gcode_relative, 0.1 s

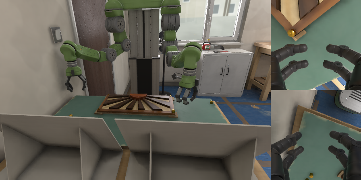R 419 -398 94, 0 1 -100, -37 93 1, 58, tips 18 -37 146, 18 37 147, -18 36 146, -18 -37 147. L 550 264 86, 1 -1 -100, -80 60 -1, 34, tips 18 26 131, 18 -24 130, -18 -23 130, -18 23 130. Base. Camera 1261 111 472, -90 -14 -41, -13 99 -4

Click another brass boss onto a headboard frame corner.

T1 G91 G1 X0.1 Y0.5 Z0.2 A0.0 B0.0 C0.0 S58.2
T2 G91 G1 X-16.1 Y20.2 Z0.0 A0.0 B-0.1 C3.0 S39.6
